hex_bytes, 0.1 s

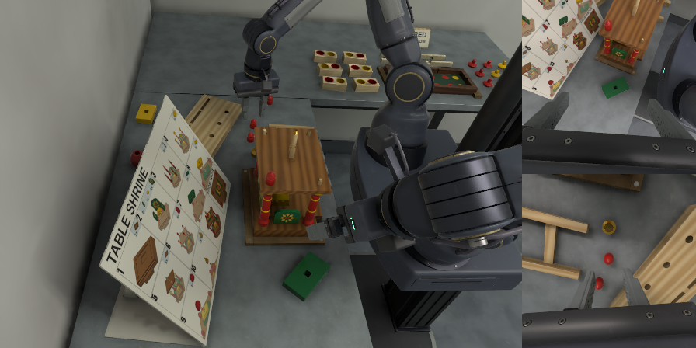R 45 683 890, 1 100 0, -94 0 -33, 38. L 176 462 359, -20 85 48, 93 0 37, 110. Base. Camera 1587, 7 72 69, 100 -10 0

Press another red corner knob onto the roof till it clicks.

7F47FE871800800800A88800800800800800800000800800800
